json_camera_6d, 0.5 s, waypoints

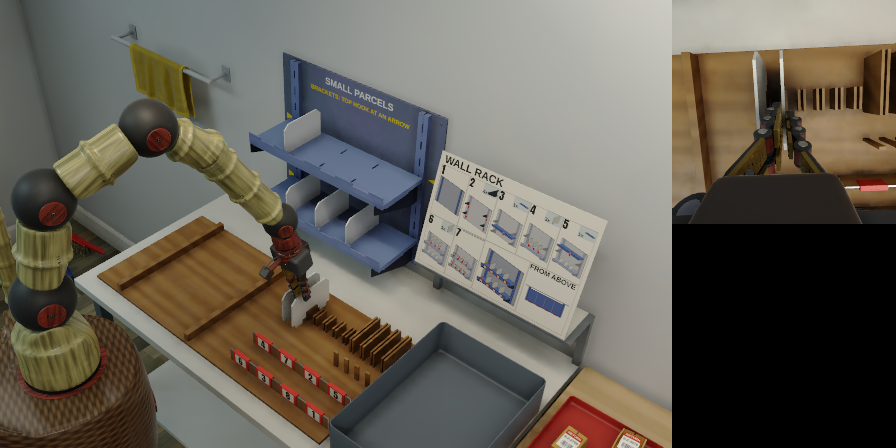R -81 175 1960, 16 66 73, 74 41 -53, 3. Camera 1425, 1 -80 -60
{"arm": {"position": [-0.081, 0.175, 1.960], "rotation": [0.648, -0.632, 0.426, 0.745, 0.407, -0.529], "gripper": 0.003}}

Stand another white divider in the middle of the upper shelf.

{"arm": {"position": [-0.085, 0.058, 1.889], "rotation": [0.648, -0.633, 0.425, 0.745, 0.407, -0.529], "gripper": 0.000}}
